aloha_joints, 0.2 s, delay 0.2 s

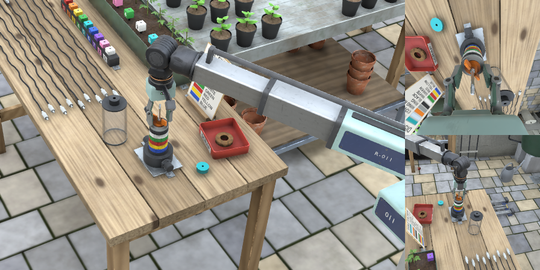R joints 54 96 172 172 0 -96 46, 518 -649 166, 0 0 -100, 98 -18 0, 46. Torso joints 615. Base. Camera 1253 625 1421, -43 -61 -67, -85 52 7
[0.946, 1.682, 0.172, 0.172, -0.001, -1.680, 0.802, 0.48, 0.615, 0.000, 0.000, 0.000]

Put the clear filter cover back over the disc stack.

[0.949, 1.717, 0.182, 0.182, -0.001, -1.715, 0.702, 0.48, 0.615, 0.000, 0.000, 0.000]
